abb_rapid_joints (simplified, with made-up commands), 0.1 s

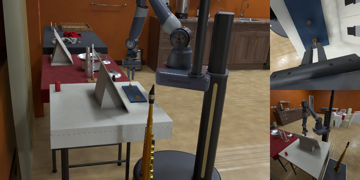R joints 5 48 118 1 14 -125, 362 -23 75, 0 0 -100, 87 50 0, 16. Torso joints 590. Base. Camera -177 1749 638, 26 -91 -33, -96 -29 5
MoveAbsJ [4.6,47.9,118.1,0.6,14.1,-125.1], v10, fine, tool0;
g_MoveTo 15.6;
Set_torso [589.9];
Set_base [0.0,0.0,0.0];

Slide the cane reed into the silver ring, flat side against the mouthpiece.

MoveAbsJ [4.5,47.8,118.2,0.6,14.1,-125.0], v10, fine, tool0;
g_MoveTo 1.2;
Set_base [-0.2,-0.1,0.0];
